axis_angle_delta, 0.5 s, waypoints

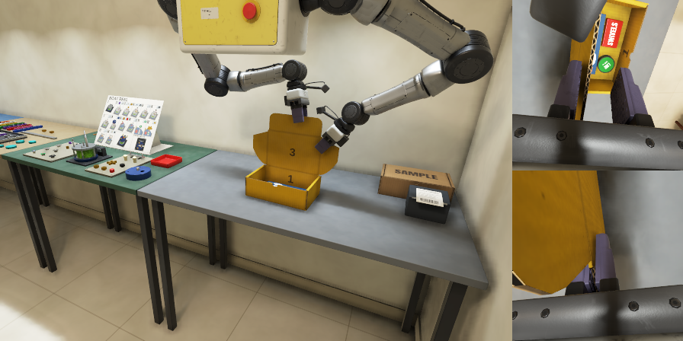R 286 -173 187, 2 61 -79, 100 -5 -2, 3. L 280 -88 285, -18 -25 -95, -98 5 17, 34. Base. Camera -758 -396 503, 84 39 -37, 43 -90 2

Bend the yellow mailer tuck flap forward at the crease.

right position: 0.0 0.0 0.0; rotation: -0.06 -0.95 -0.30 0.2; gripper: 0.0
left position: -3.6 0.2 -1.5
base: 0.0 0.0 0.0
